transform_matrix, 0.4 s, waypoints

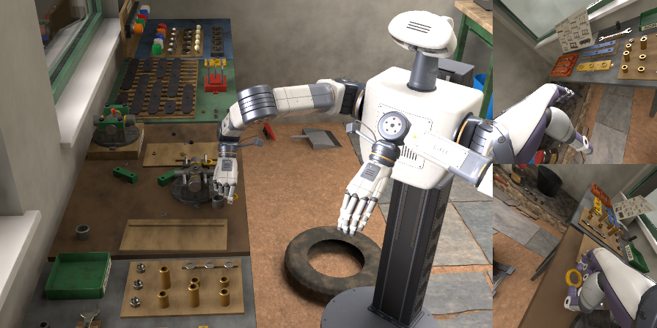R 352 -445 40, 0 0 -100, 79 62 0, 19, tips 16 23 107, 17 69 107, 6 45 63, -10 42 57, -22 41 51. L 476 74 302, 0 0 -100, -100 0 0, 96, tips 15 12 123, 21 -106 124, 4 -106 125, -13 -107 122, -28 -104 102. Base. Camera 1435 559 1085, -64 -56 -52, -66 75 1
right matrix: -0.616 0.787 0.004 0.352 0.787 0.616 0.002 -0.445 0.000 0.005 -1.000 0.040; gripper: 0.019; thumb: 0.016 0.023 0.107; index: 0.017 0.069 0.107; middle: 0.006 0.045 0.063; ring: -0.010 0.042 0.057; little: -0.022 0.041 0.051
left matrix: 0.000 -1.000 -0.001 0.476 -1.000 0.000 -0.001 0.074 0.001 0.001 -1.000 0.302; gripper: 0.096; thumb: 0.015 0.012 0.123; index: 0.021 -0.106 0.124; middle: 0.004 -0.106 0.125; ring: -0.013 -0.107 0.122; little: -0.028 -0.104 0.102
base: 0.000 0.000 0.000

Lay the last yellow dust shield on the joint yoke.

right matrix: -0.804 0.594 0.005 0.374 0.594 0.804 0.003 -0.488 -0.003 0.006 -1.000 0.111; gripper: 0.005; thumb: 0.017 0.038 0.101; index: 0.019 0.055 0.101; ring: -0.010 0.042 0.056; little: -0.021 0.041 0.051
left matrix: 0.001 -1.000 -0.001 0.476 -1.000 -0.001 -0.001 0.073 0.001 0.001 -1.000 0.302
